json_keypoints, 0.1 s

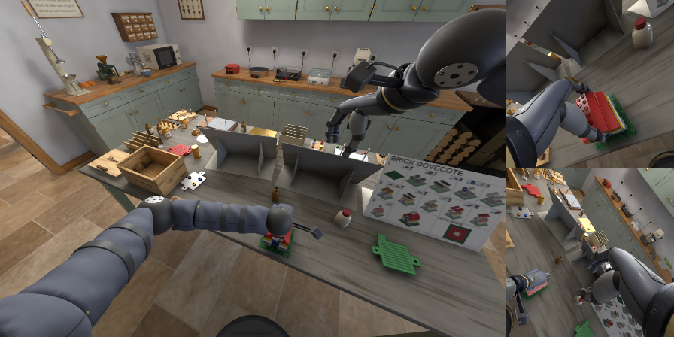R 461 -205 482, -1 0 -100, 99 14 0, 43, tips 15 18 124, 24 76 126, 6 76 126, -10 40 66, -22 39 60. L 453 -120 116, 0 -1 -100, -93 36 0, 95, tips 15 9 124, 23 -102 126, 6 -101 125, -10 -43 56, -22 -42 51. Base. Head 0 43. Camera 133 0 712, 73 0 -68, 0 -100 0
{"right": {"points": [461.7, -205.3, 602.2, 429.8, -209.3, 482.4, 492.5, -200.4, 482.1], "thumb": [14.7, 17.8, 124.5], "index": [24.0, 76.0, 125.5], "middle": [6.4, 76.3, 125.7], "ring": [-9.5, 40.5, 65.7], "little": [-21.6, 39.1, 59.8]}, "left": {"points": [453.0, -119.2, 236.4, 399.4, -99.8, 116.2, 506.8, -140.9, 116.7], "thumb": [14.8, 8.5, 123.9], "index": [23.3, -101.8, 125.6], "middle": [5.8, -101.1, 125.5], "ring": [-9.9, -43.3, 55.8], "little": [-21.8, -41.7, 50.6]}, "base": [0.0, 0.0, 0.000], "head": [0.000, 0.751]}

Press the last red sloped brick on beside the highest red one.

{"right": {"points": [461.4, -205.2, 602.4, 429.7, -209.2, 482.5, 492.1, -200.4, 482.3], "thumb": [14.8, 17.6, 124.5], "index": [23.9, 75.3, 125.5], "little": [-21.5, 39.1, 59.9]}, "left": {"points": [453.3, -118.4, 238.3, 399.1, -98.7, 118.1, 507.3, -140.3, 118.5], "thumb": [14.8, 10.5, 123.9], "index": [23.3, -103.8, 125.6], "middle": [5.8, -104.1, 125.5], "ring": [-10.0, -43.5, 55.6], "little": [-21.4, -41.7, 50.6]}, "base": [-0.1, 0.0, 0.000], "head": [0.002, 0.751]}
